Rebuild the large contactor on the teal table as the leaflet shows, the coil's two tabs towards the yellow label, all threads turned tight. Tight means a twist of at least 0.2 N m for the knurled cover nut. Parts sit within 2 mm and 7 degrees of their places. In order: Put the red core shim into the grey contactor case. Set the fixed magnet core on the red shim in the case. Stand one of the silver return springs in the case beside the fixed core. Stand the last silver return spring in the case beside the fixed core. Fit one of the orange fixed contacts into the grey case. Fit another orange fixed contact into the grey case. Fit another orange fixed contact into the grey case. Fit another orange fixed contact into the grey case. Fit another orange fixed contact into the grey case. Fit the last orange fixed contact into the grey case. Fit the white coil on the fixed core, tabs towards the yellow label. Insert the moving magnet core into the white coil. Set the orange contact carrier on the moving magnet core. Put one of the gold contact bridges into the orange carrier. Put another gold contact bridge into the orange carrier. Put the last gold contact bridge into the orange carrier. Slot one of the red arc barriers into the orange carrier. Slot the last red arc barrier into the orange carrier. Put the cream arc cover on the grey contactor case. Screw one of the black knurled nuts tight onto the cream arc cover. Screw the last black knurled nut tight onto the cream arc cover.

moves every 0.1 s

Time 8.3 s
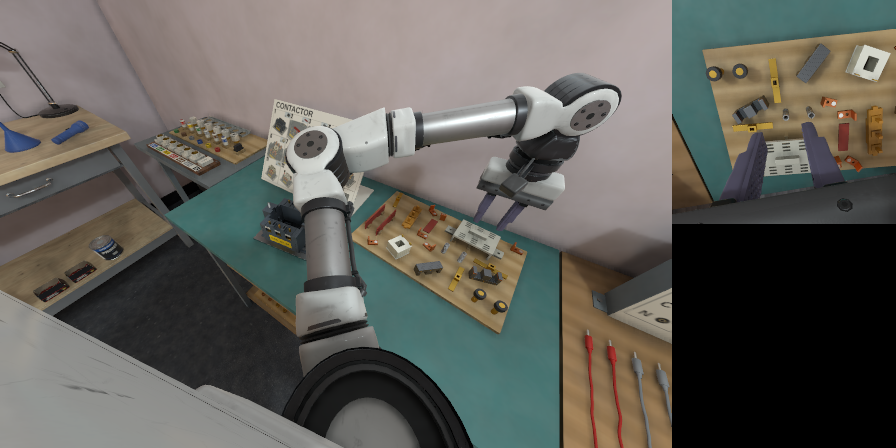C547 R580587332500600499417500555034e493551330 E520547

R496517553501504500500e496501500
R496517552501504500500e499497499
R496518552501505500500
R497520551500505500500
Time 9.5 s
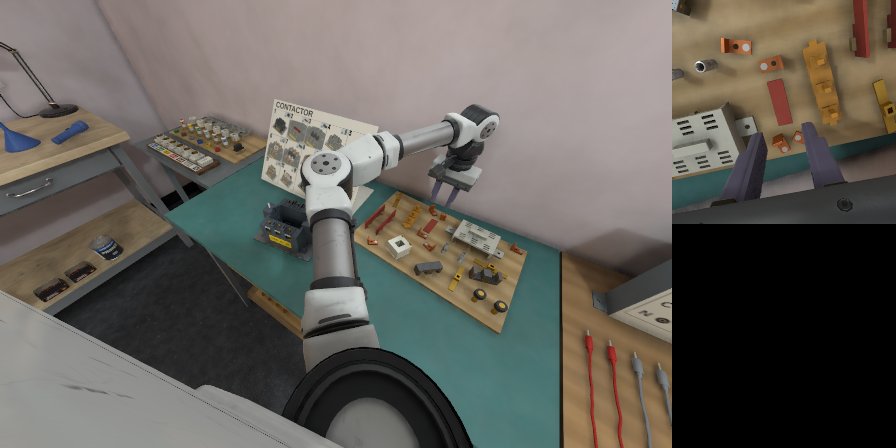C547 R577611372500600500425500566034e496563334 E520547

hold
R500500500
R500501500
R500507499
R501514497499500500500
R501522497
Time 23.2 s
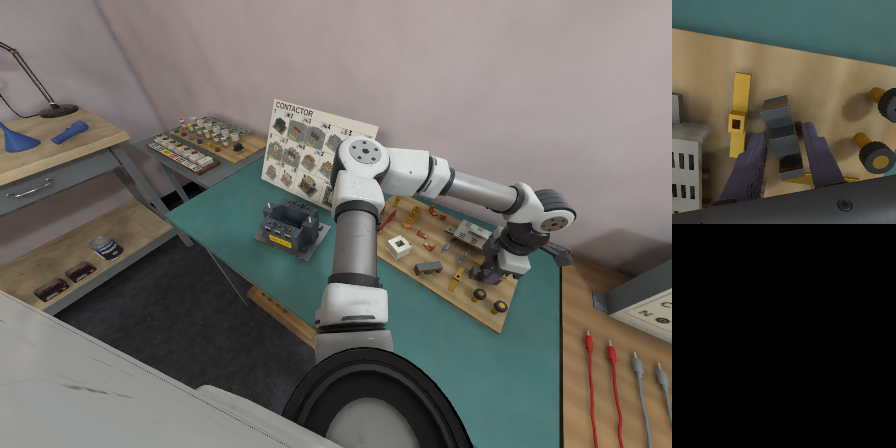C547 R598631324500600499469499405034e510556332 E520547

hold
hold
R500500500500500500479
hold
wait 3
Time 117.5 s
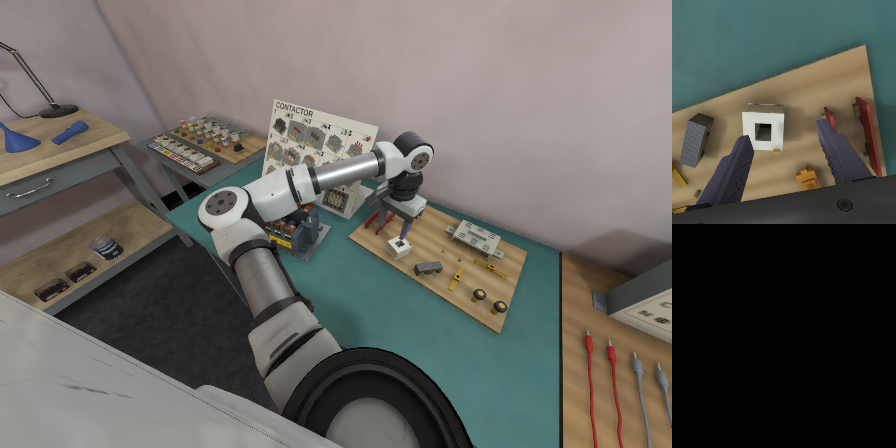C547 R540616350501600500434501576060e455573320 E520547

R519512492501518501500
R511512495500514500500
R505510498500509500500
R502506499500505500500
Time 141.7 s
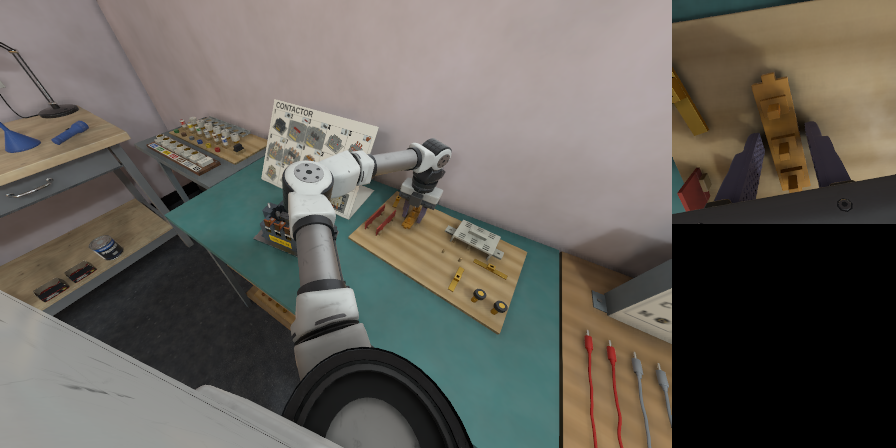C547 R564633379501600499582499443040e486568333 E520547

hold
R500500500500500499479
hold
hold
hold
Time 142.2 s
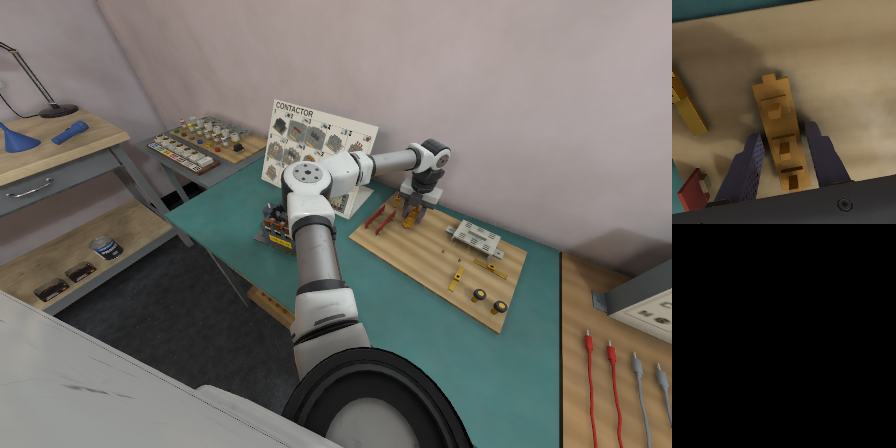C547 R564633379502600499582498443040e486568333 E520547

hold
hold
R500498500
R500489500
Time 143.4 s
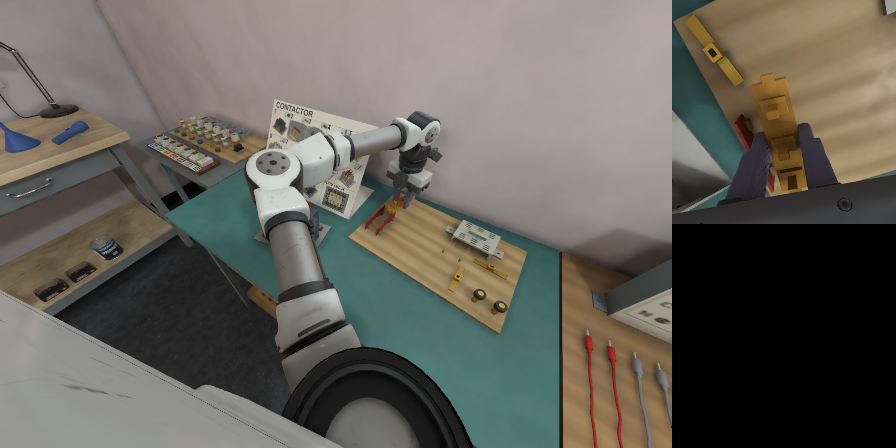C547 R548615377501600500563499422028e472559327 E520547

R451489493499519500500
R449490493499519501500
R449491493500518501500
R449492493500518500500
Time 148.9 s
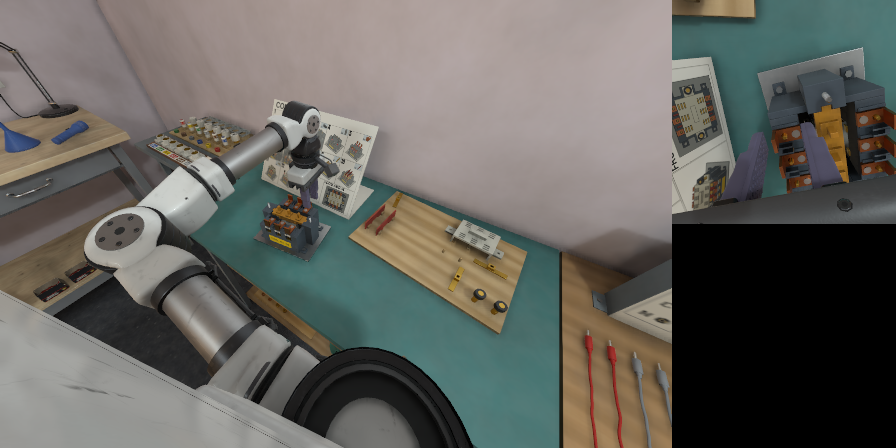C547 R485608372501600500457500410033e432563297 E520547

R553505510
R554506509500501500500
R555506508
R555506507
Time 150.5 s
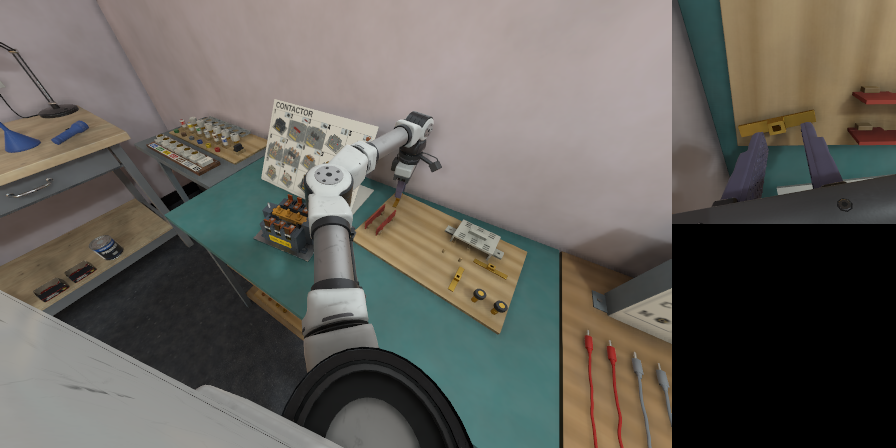C547 R557626402501600498454499411033e496570334 E520547

R503512507
R501507503
hold
hold
R499503500501501500500
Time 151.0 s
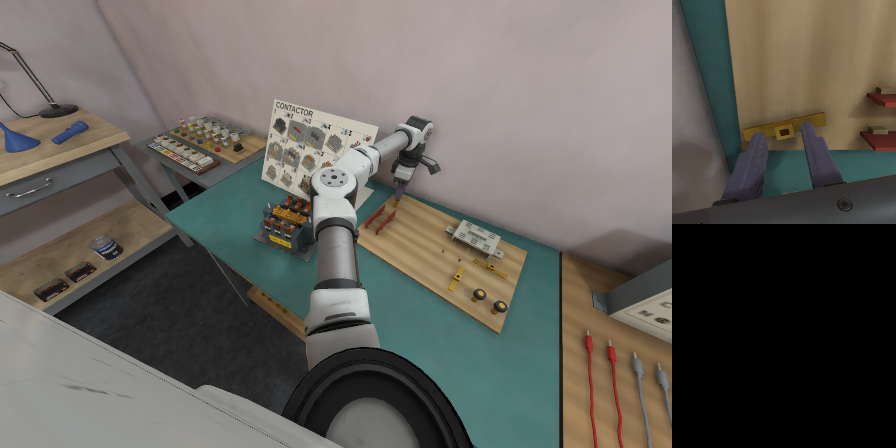C547 R557628403501600499454499411033e498572335 E520547

R499506500501501499500
R499509500
R499509500
R500508500
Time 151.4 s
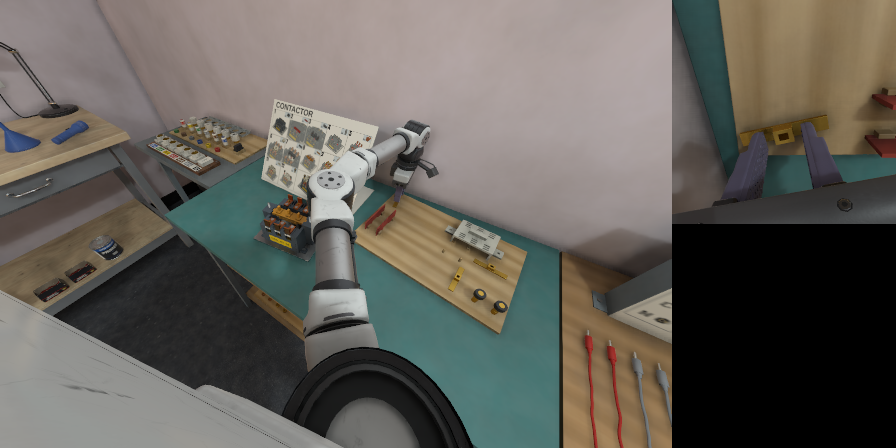C547 R557632403501600500453500412033e497574335 E520547

R500505500
hold
R500501500
hold
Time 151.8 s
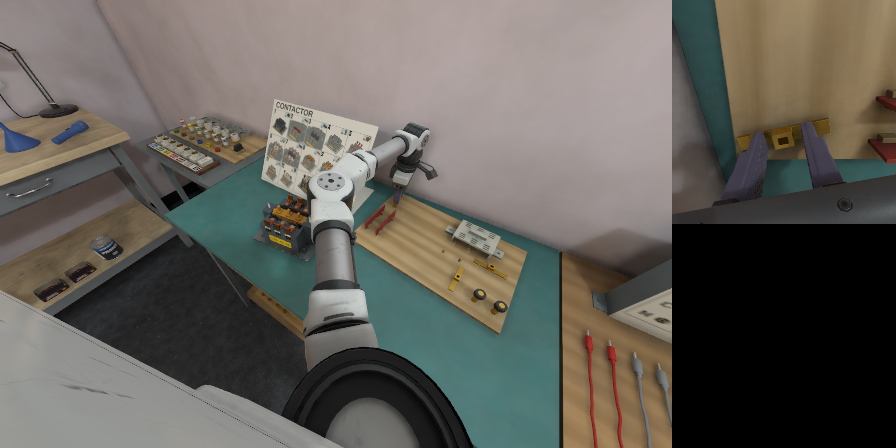C547 R557633403501600500453501412033e497575335 E520547

hold
R500499500500500500477
hold
hold
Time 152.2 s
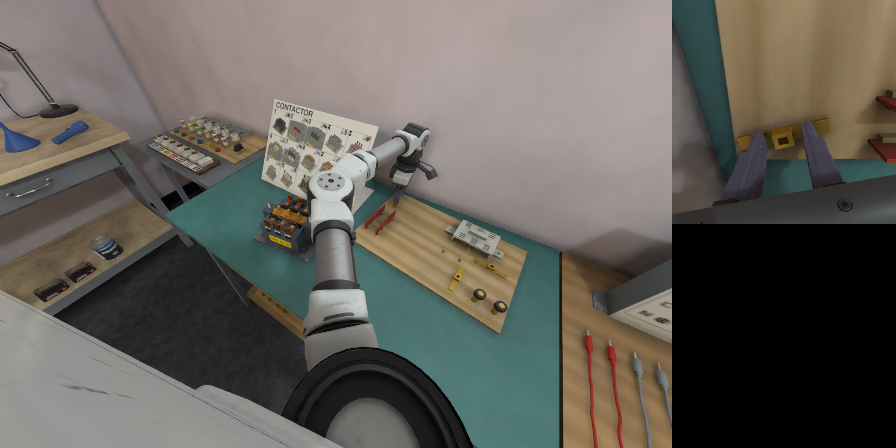C547 R557633403501600500453500412033e497574335 E520547

hold
hold
hold
R500499500
R500490500
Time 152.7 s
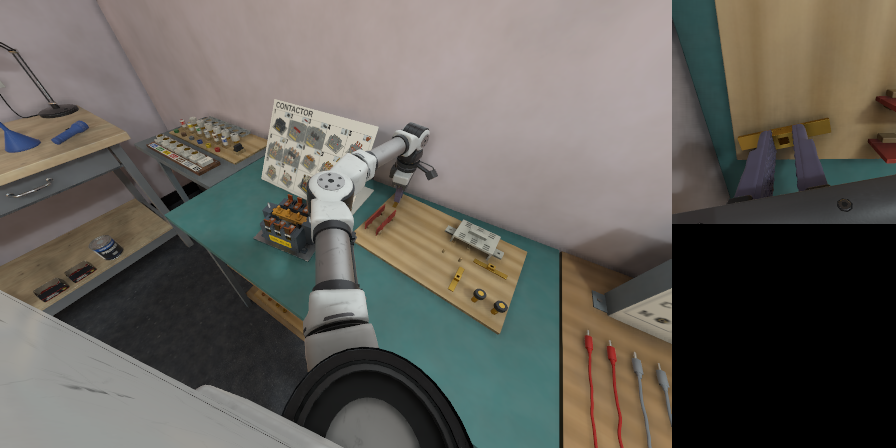C547 R557633403501600500453500412018e497574335 E520547

R499480498
R493474491
R485473482
R475474473499499500500
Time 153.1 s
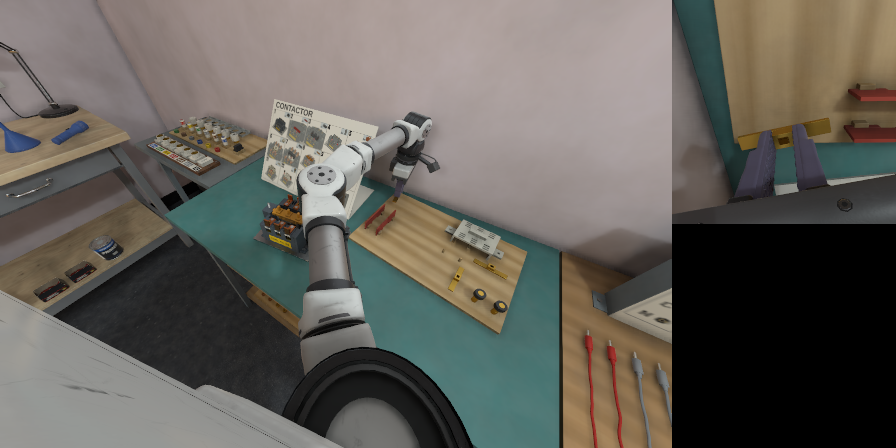C547 R554623399501600500453501412018e491569334 E520547

R468476466
R464479462499499500500e448491483
R462482461
R458485463499499500500
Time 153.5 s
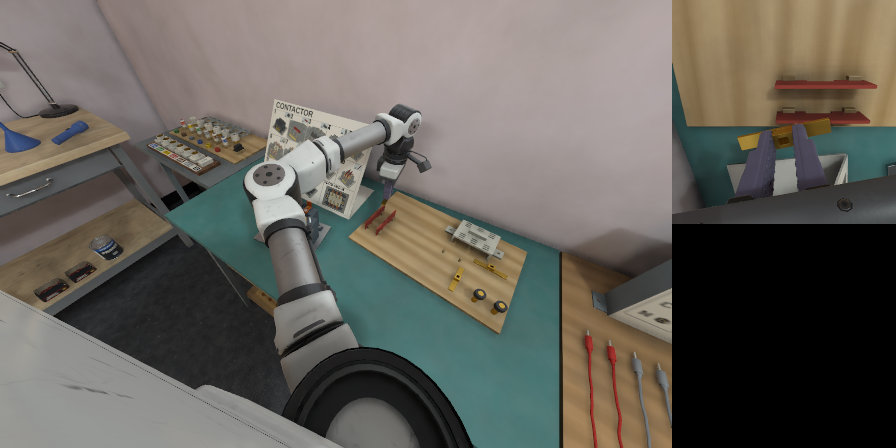C547 R539614384501600500454501411018e469565327 E520547

R455486466
R453488469499499500500
R451489472
R449491476499499500500
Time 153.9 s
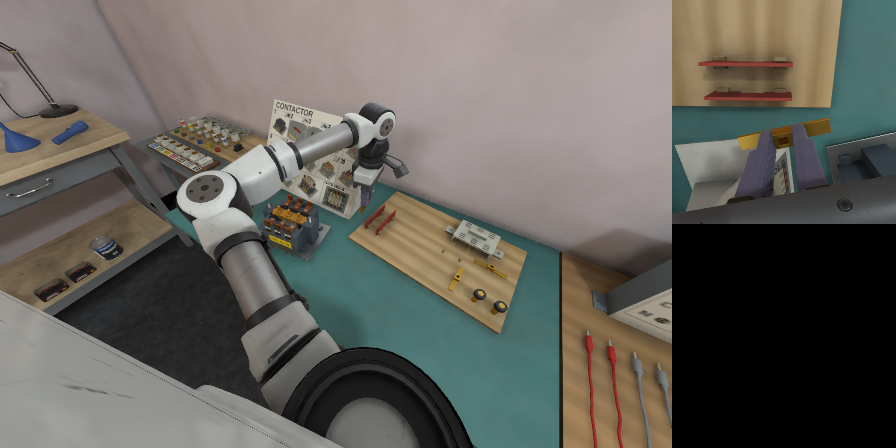C547 R520609371501600500455501411018e450562314 E520547

R446493480
R444495485499499500500
R444496488
R447497492500499501500
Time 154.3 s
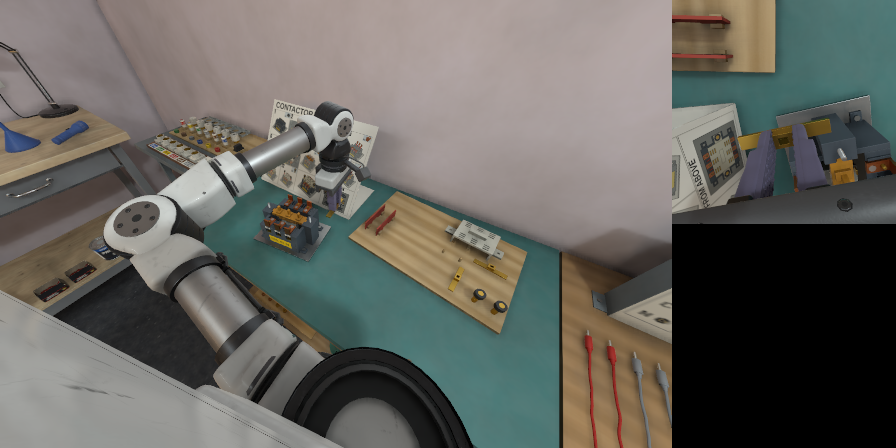C547 R496606365501600500456501410018e435562299 E520547

R451499494500499501500
R458500496
R465502498500499500500
R475504499
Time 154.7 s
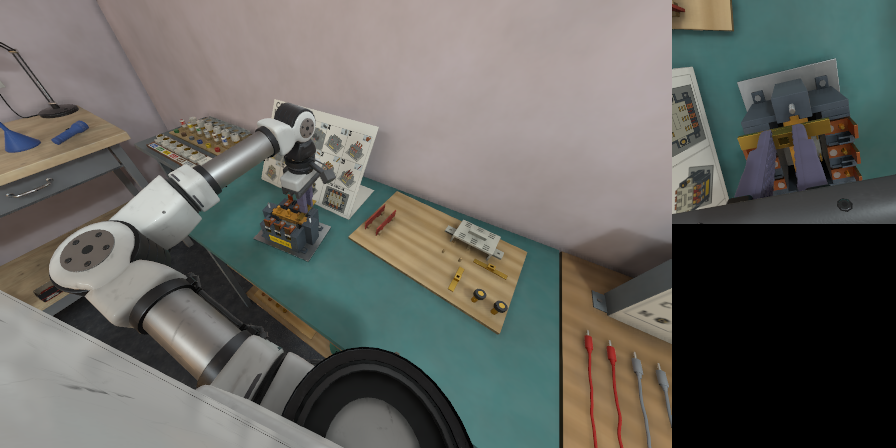C547 R478606363501600500457501410018e428563289 E520547

R483505499
R492504500
hold
R500500500
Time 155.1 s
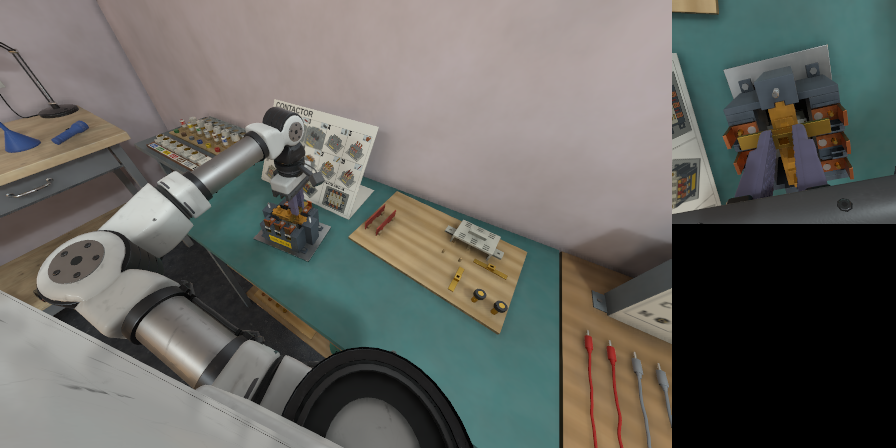C547 R473608363501600500458501409018e426564287 E520547

hold
hold
R500501500
R499502500
R499502500
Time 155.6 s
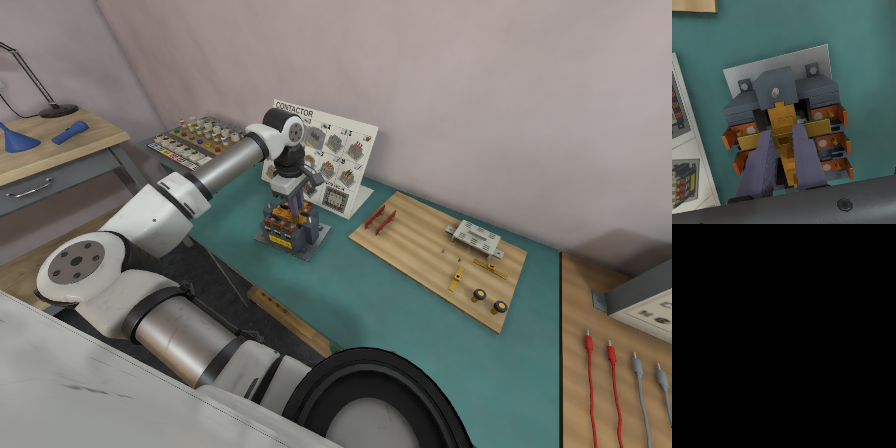C547 R473608363501600500458501409018e426565287 E520547

R499502500
R500502500
R500502500
R500503500
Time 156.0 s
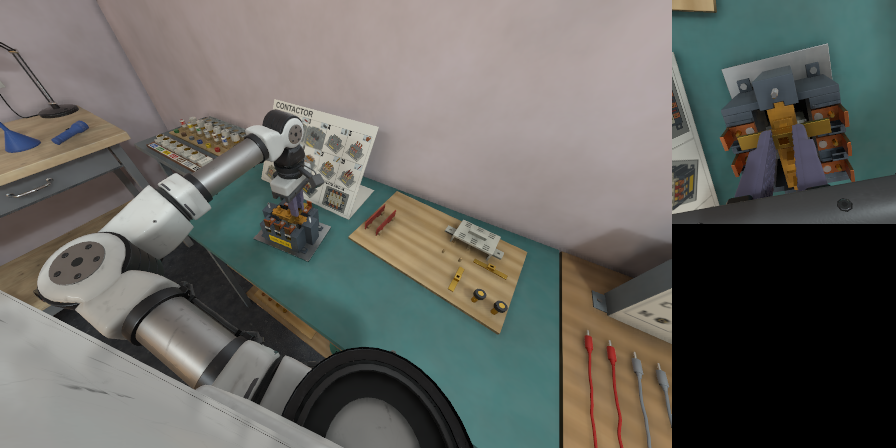C547 R473609363501600500458501409018e426565286 E520547

R500505500
R500505500
R500505500
R500505499
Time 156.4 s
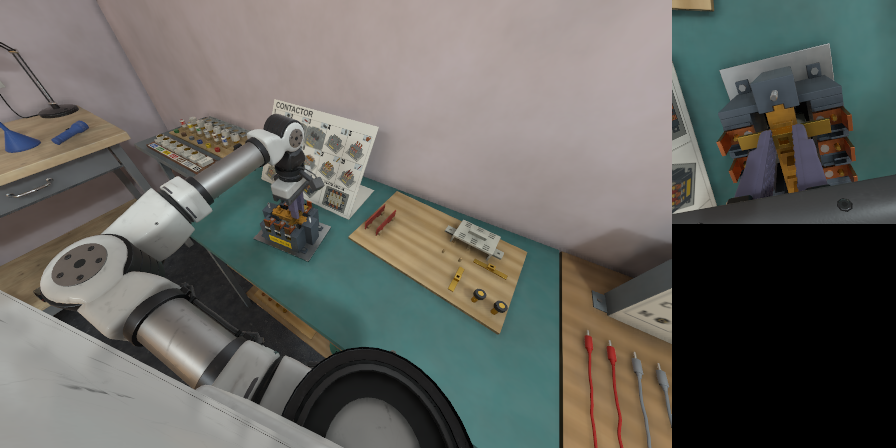C547 R473612363501600500458501409018e426566286 E520547

R500505499
R500504500
R500503500
hold
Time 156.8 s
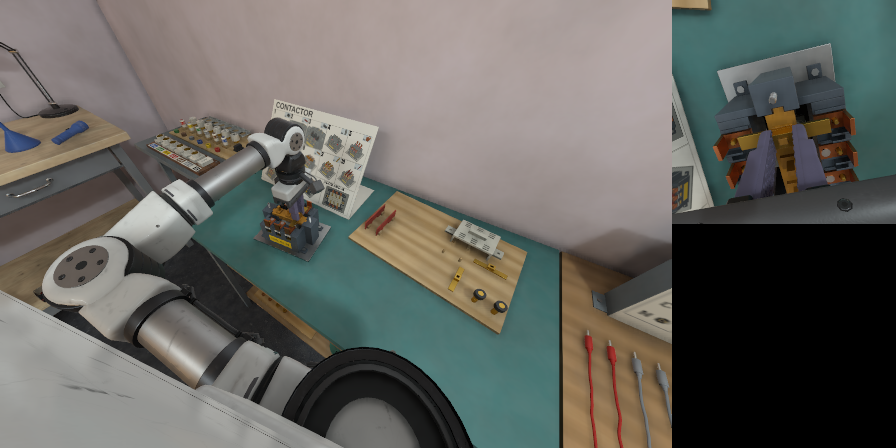C547 R473613362501600500458501409018e426567286 E520547

hold
R500501500499500501511
hold
R500501500500500500500
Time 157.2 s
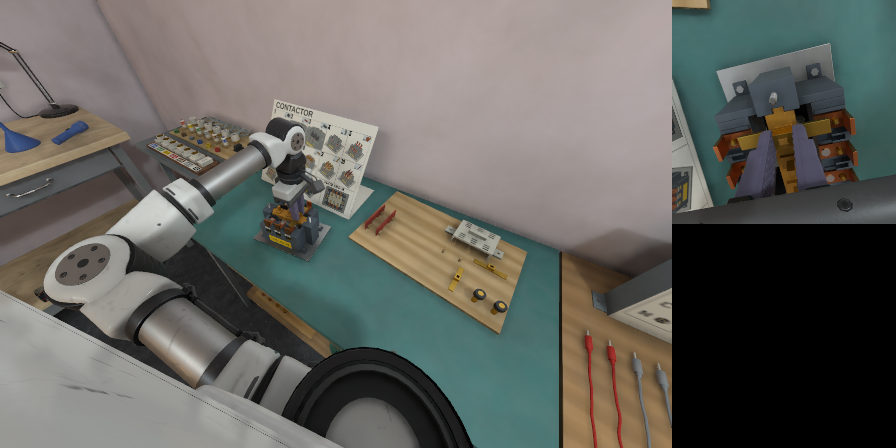C547 R473613363500600500458500409018e426567287 E520547

hold
hold
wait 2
R501495500
R503487499500501500500
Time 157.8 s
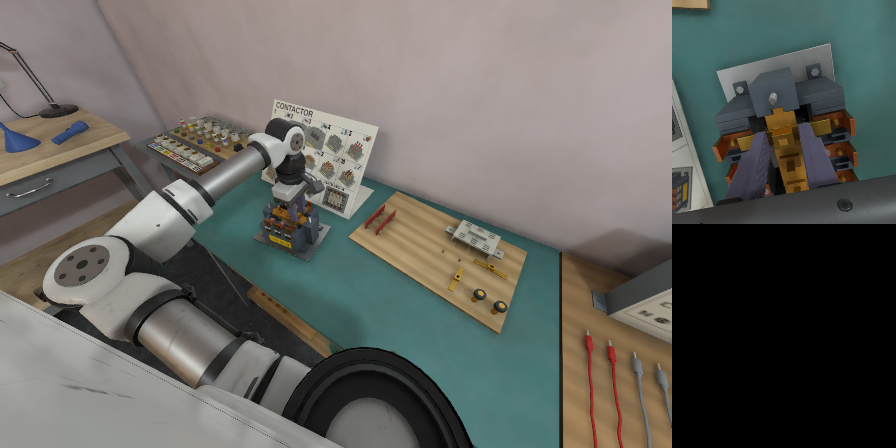C547 R473613362500600500458500409029e426567286 E520547

R510485497
R520489493500502500500
R532494488500503500500
R543497485500503500500
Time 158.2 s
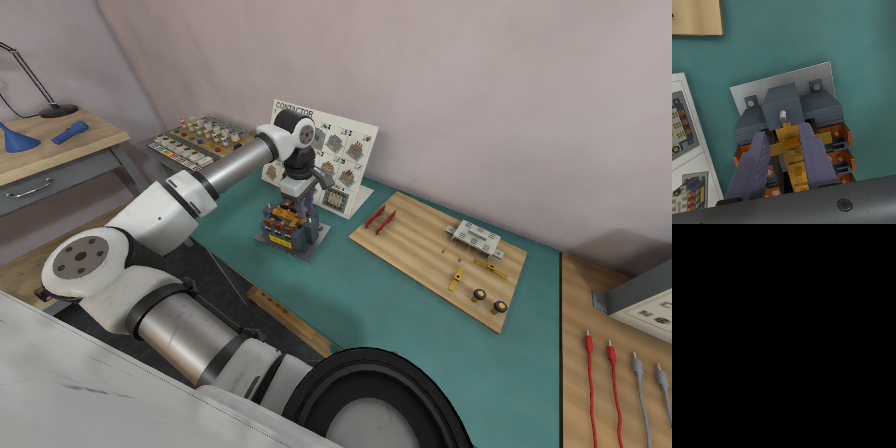C547 R479608360500600500456500410029e427564288 E520547

R549499483500503500500
R552501481500503500500e513501521
R553502481499503500500e515500523
R553503481499503499500
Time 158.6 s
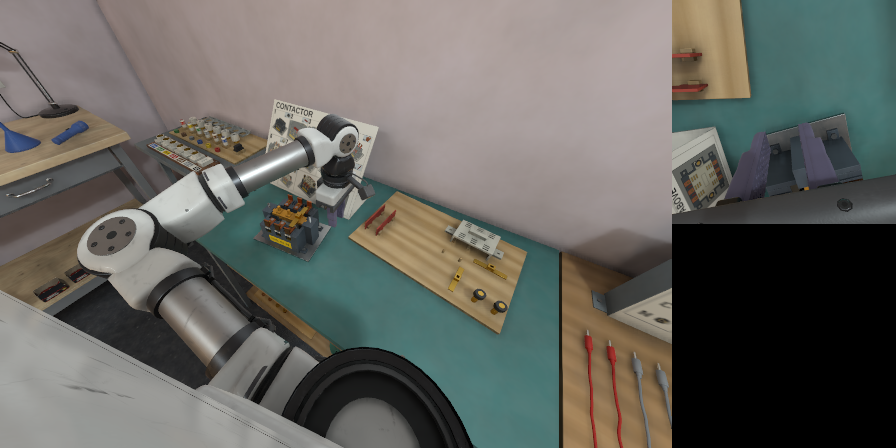C547 R503608352500600500451500413029e433563297 E520547

R552504481500503499500
R552504481500503499500
R552504481500503500500
R553505482500503500500
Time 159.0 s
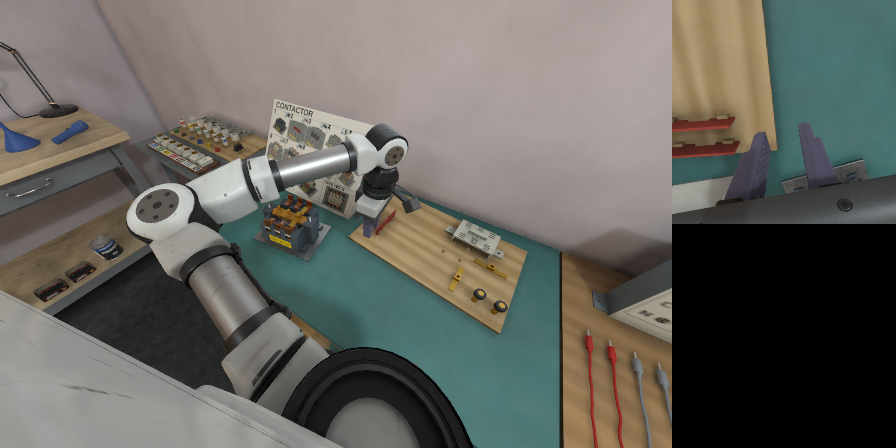C547 R525610344500600500447500415029e443560308 E520547

R553506482500504500500
R552506481500504499500
R552507481500503499500
R552508482500503500500
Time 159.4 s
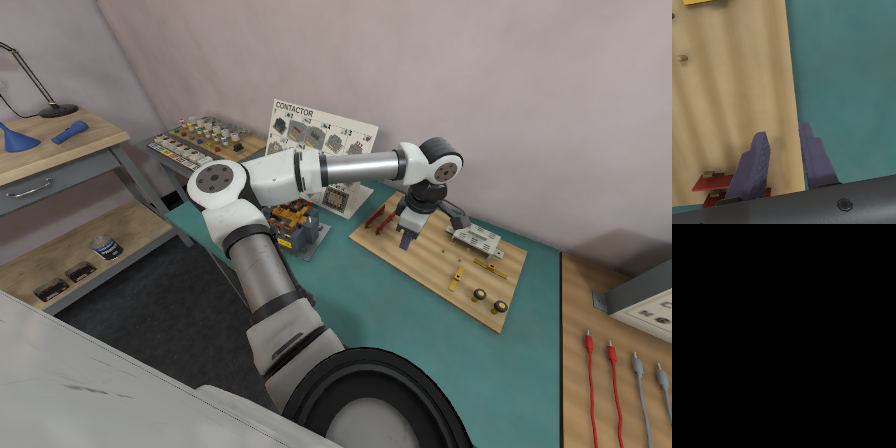C547 R547612335500600500443500418029e459559320 E520547

R551510482500503500500
R551511482500503499500
R548513482500503499500
R544515484500503500500
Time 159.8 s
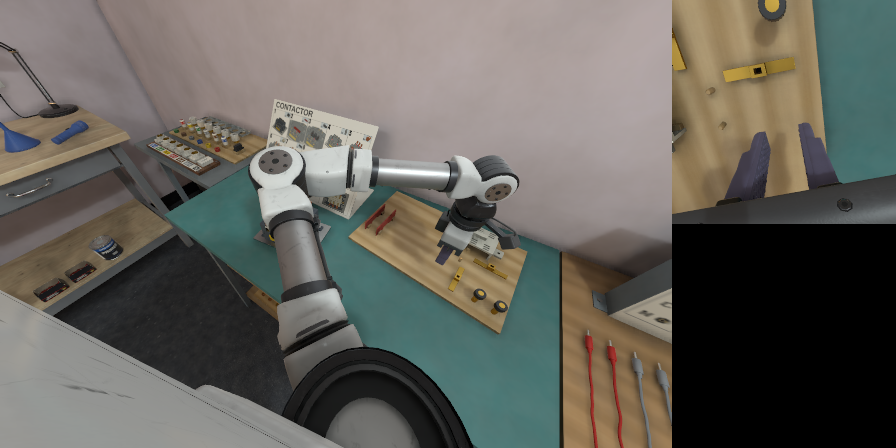C547 R569617328500600500440500420029e479559329 E520547

R535518488500503500500
R524521491500503499500
R513521495
R505518498
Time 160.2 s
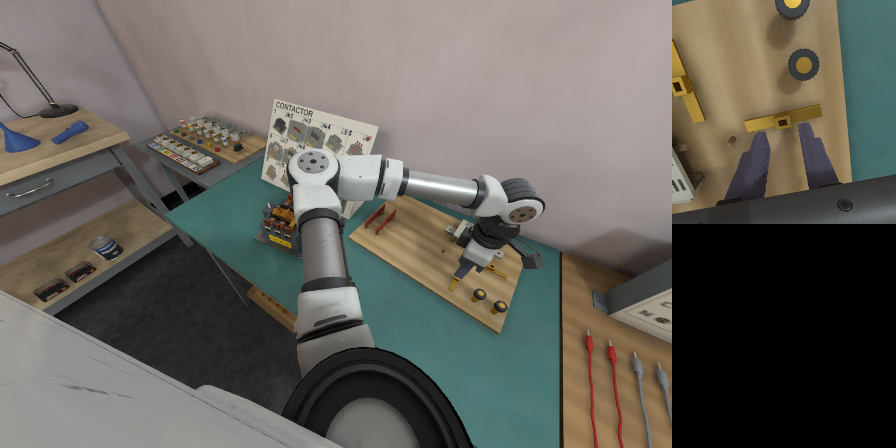C547 R580625323500600500437500423029e490562333 E520547

R501511500
hold
hold
R500501500
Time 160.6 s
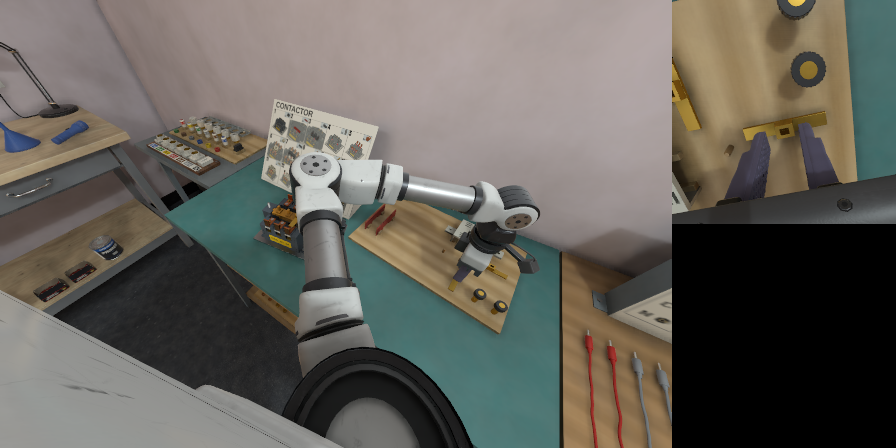C547 R580628324500600500437500423029e491564333 E520547

R500503500
R500506499
R500508499
R500509500
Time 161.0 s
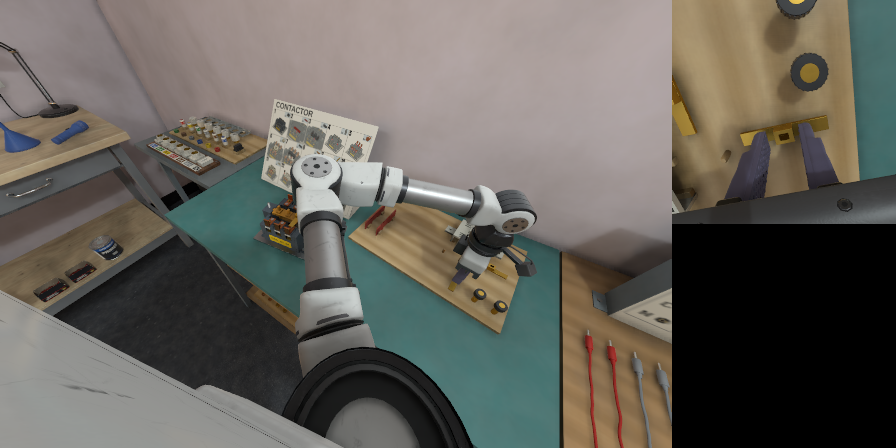C547 R580631323500600500437500423029e491565333 E520547

R500507500
R500505500
R500503500
hold
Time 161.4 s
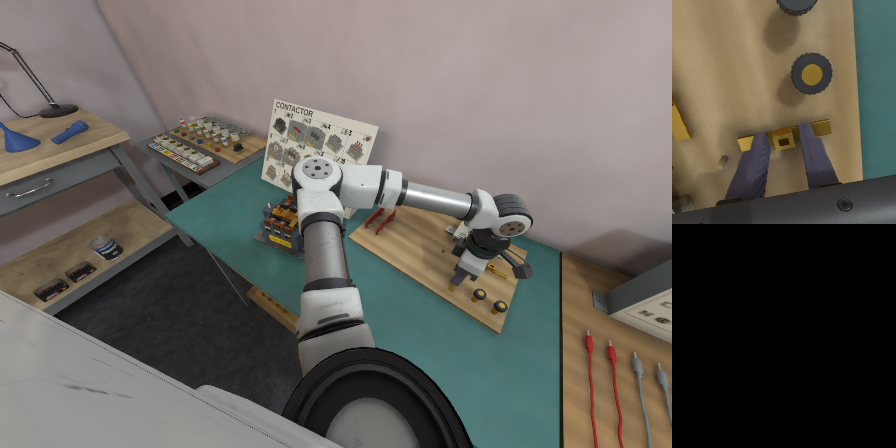C547 R580633323500600500437500423029e491566333 E520547

hold
hold
R500500500500500500481
hold
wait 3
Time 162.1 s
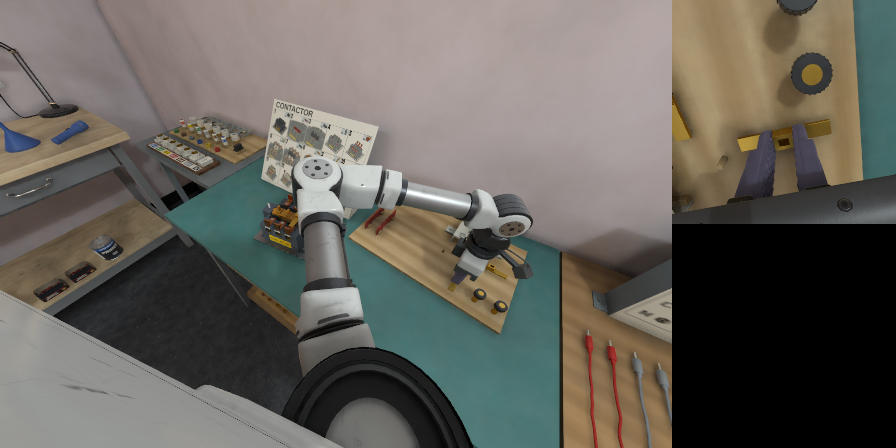C547 R580633323500600500437500423018e491566333 E520547

hold
R500494500
R500485500
R499477500
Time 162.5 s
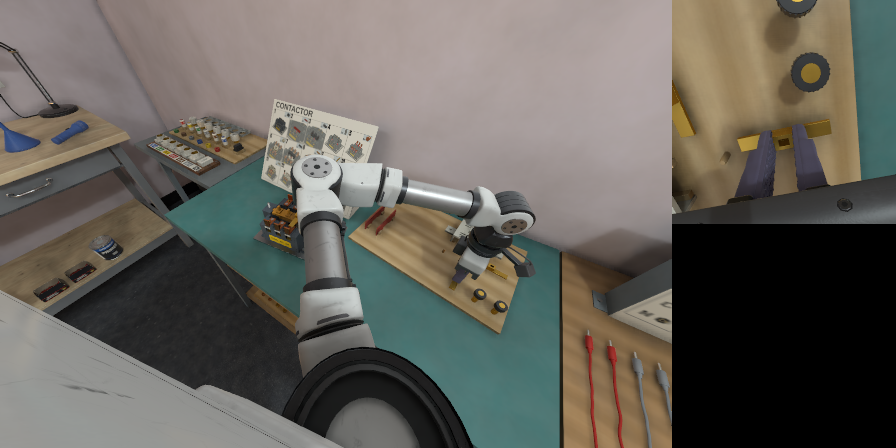C547 R580630323500600500437500423018e491564333 E520547

R498472501
R492471503500499500500
R481474507500498500500
R467478512500498500500
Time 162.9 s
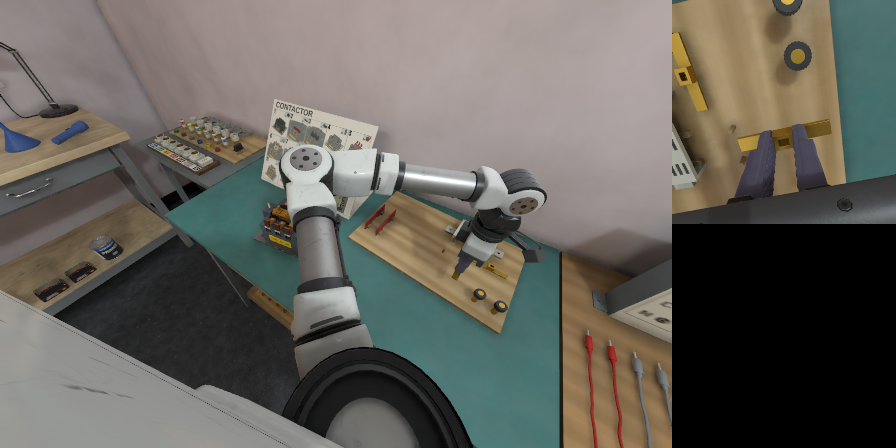C547 R576619325500600500438500422018e486559331 E520547

R457482516500497500500
R451486518500497501500
R448488519500497501500
R448490520500497500500
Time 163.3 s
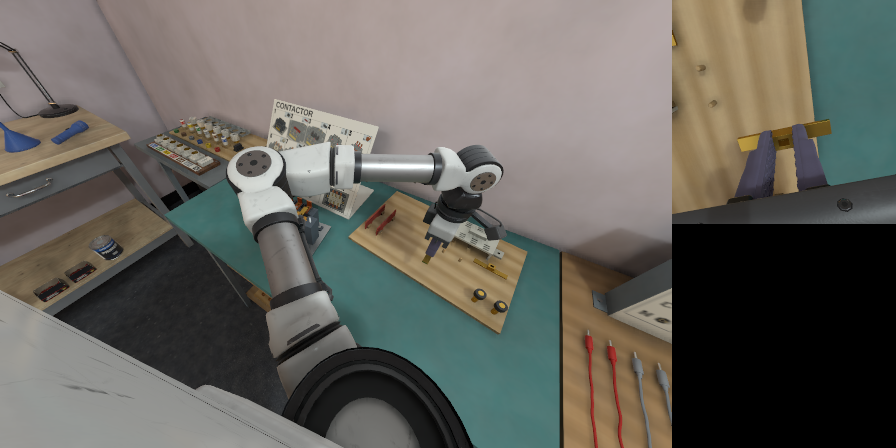C547 R557612332500600500441500419018e467557324 E520547

R448491519500497500500
R448493519499497501500
R448493519500497501500e463507474
R447494520500497500500
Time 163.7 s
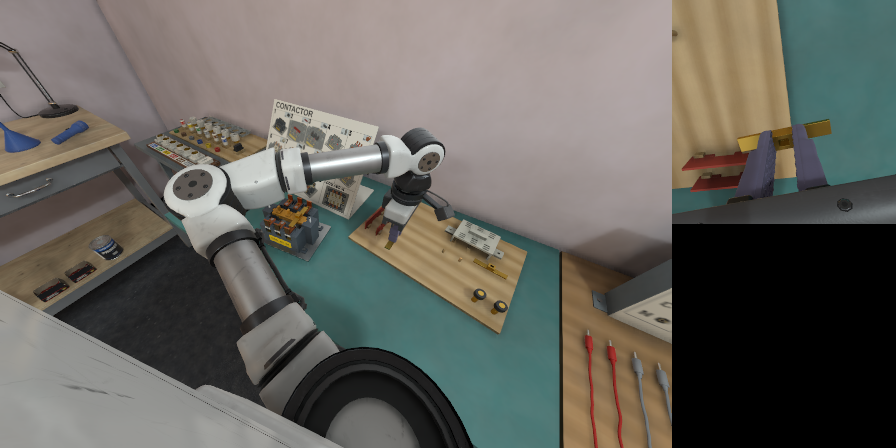C547 R534609340500600500445500417018e449559313 E520547

R447494520500497500500
R447495520500497501500
R448496520500497501500
R447496520500497500500
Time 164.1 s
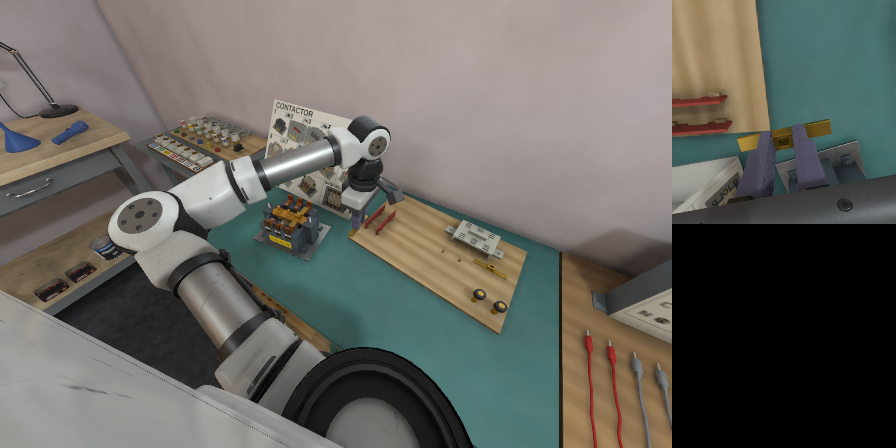C547 R512607349500600500448500415018e436561301 E520547

R447497520500497500500
R447497519500497501500
R448498519501497501500
R449499519501497500500
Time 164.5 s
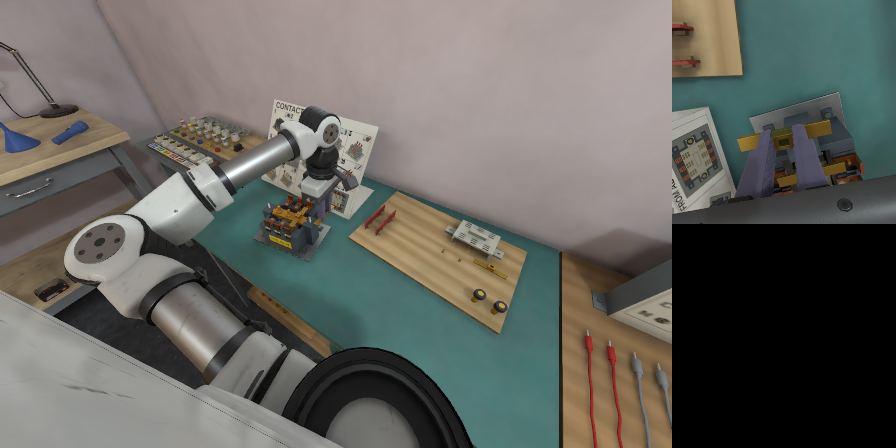C547 R489606357501600500452500412018e429563292 E520547

R452500518500497500500
R458501516500497501500
R465502513
R473504510500498501500
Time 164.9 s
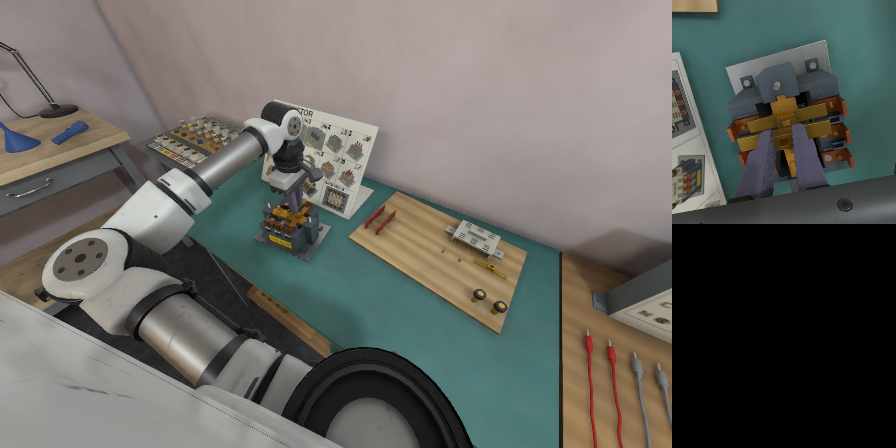C547 R471606364500600500455500411018e427565287 E520547

R482506506500498500500
R490506504
hold
hold
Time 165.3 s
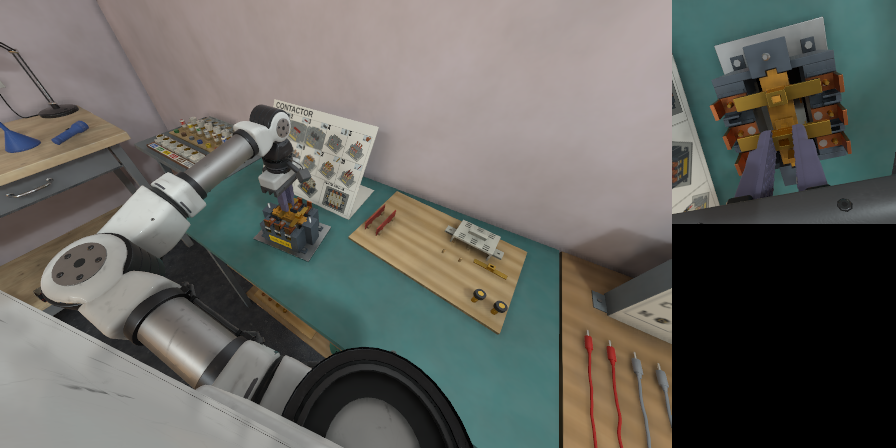C547 R466608366501600500457500410018e426566287 E520547

hold
hold
hold
R500502499
R499503499500499500500
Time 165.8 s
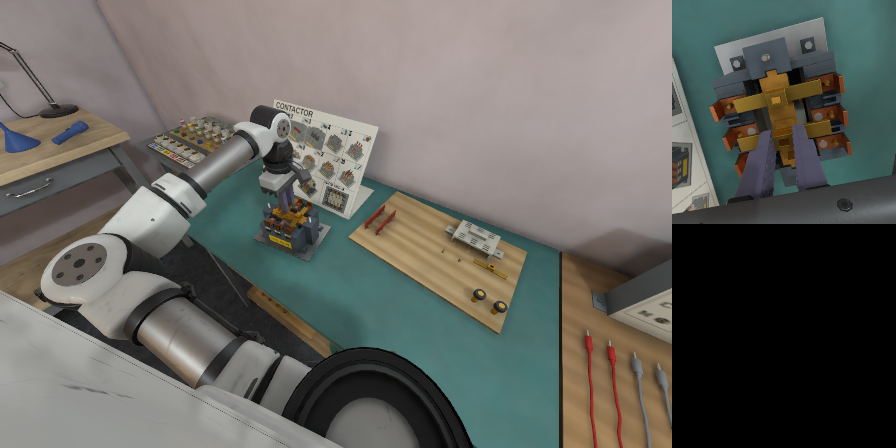C547 R466609366500600500457500410018e426566287 E520547

R499503500
R500502500
R500502500
R500502500
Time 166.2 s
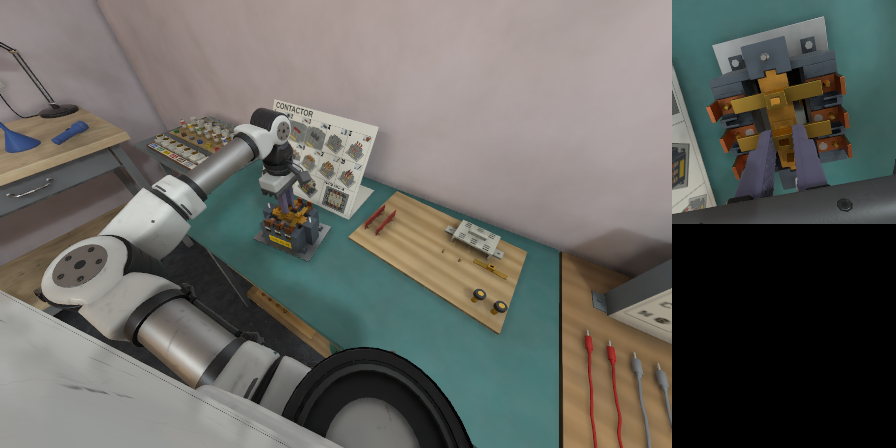C547 R466610366500600500458500409018e426566286 E520547

R500503500
R500504500
R500505500
R500505500
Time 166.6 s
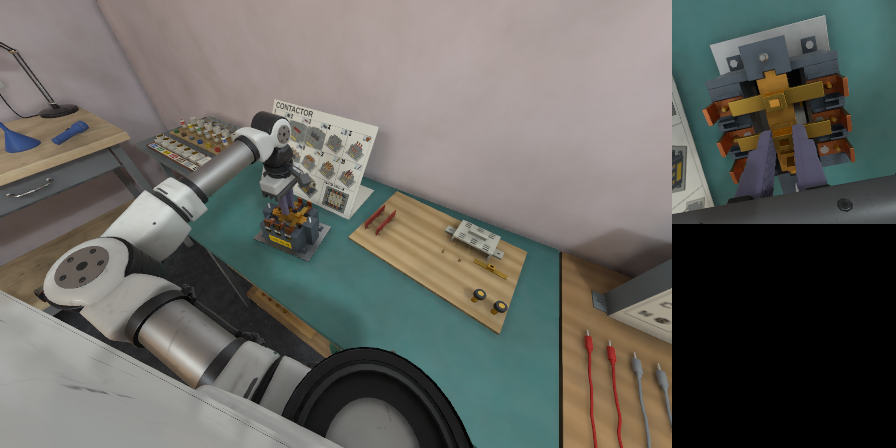C547 R466612366500600500458500409018e426567286 E520547

R500505500
R500505500
R500504500
R500503500
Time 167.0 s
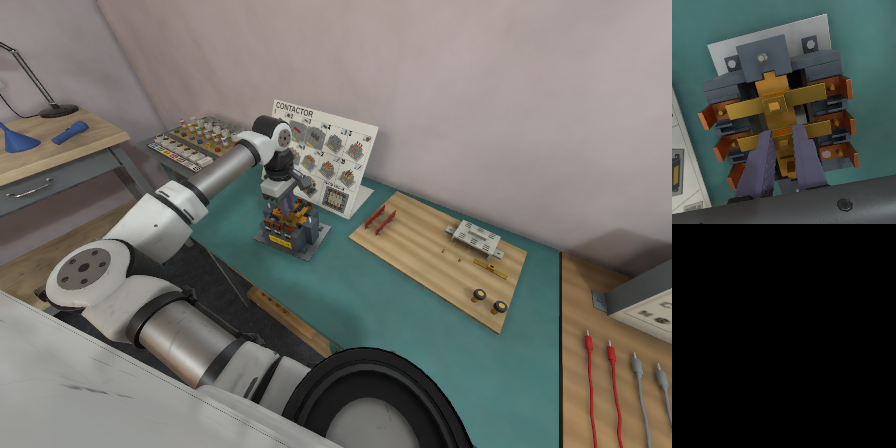C547 R466613366500600500458500409018e425568286 E520547

hold
hold
R500501500500500500511
hold
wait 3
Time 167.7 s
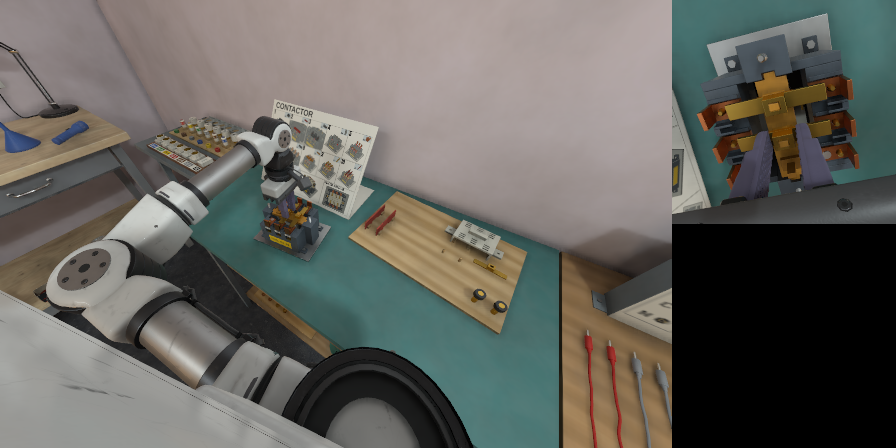C547 R466614366501600500458500409029e425569286 E520547

hold
R500499500
R501493500500499500500
R503487499500498500500
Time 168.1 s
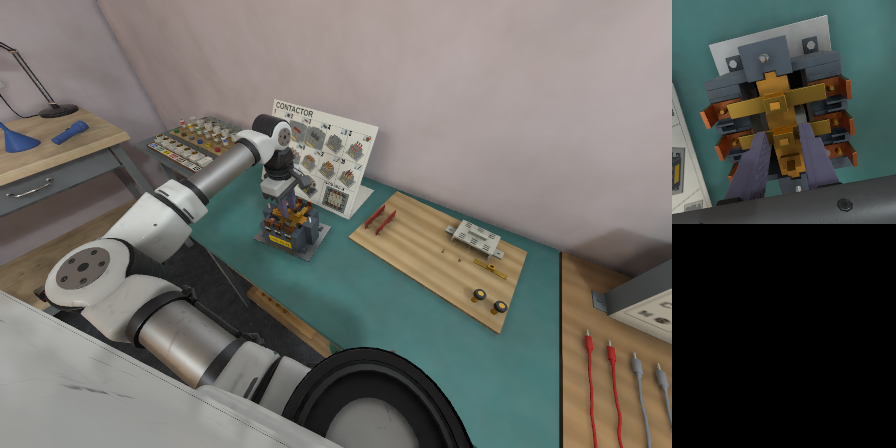C547 R466612366501600500458500409029e425568286 E520547

R511486497500495500500
R522490495500491500500
R534494492500488500500
R544497490500487500500
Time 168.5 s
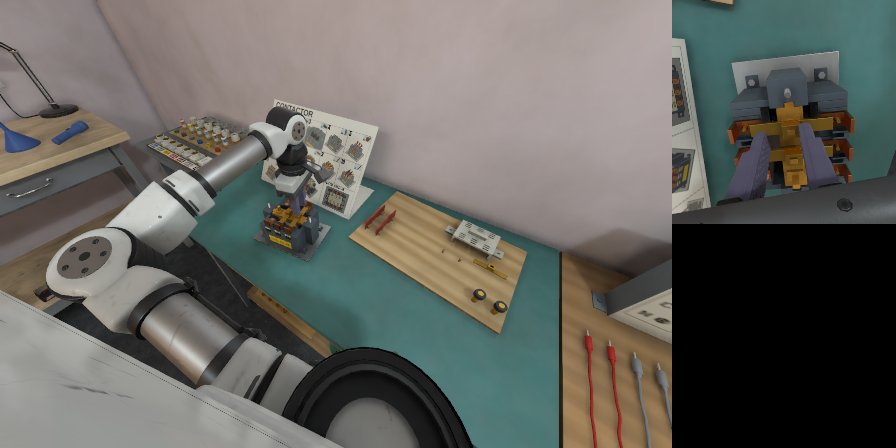C547 R477608363500600500472500404029e427565288 E520547

R550498488500487500500
R553499487500487500500
R554500486500486499500
R555501486500486499500
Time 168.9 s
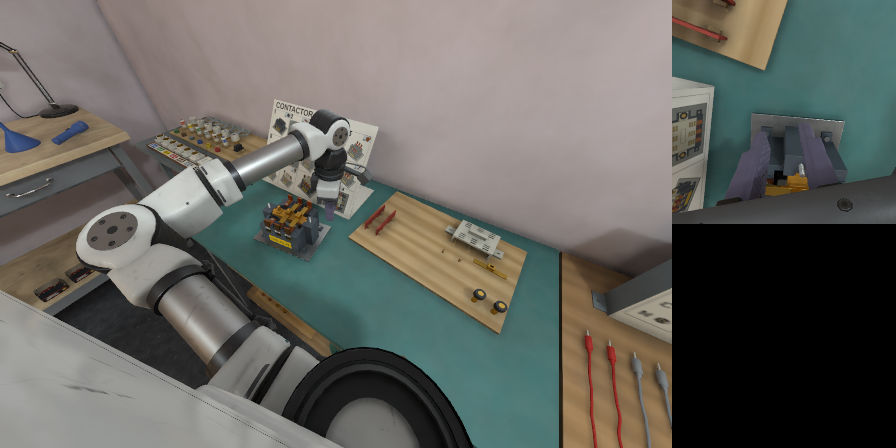C547 R499608358500600500491500400029e432561296 E520547

R554502487500487500500
R554503487499487500500
R554503487499487499500
R554502487500487499500
